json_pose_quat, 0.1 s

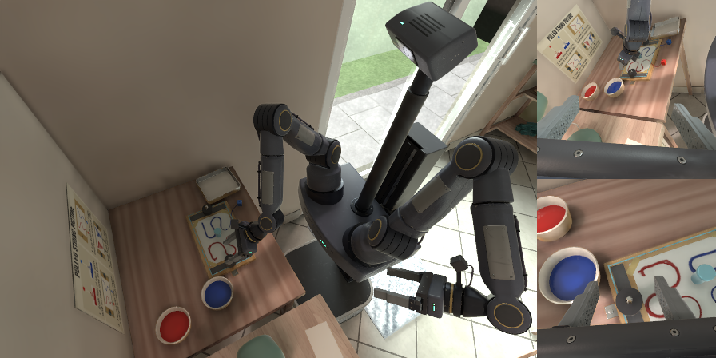R 521 -38 957, 67 -14 -73, -21 -98 0, 66. L 214 316 1213, 56 -71 -44, -80 -32 -51, 110. Base. Camera 585 414 1891, -27 -58 -77, -91 41 2
{"right": {"position": [0.521, -0.038, 0.957], "rotation": [0.037, 0.924, -0.098, 0.367], "gripper": 0.066}, "left": {"position": [0.214, 0.316, 1.213], "rotation": [0.080, 0.620, -0.578, 0.525], "gripper": 0.110}, "base": [0.000, 0.000, 0.000]}

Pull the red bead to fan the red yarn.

{"left": {"position": [0.215, 0.316, 1.213], "rotation": [0.079, 0.619, -0.578, 0.525]}}
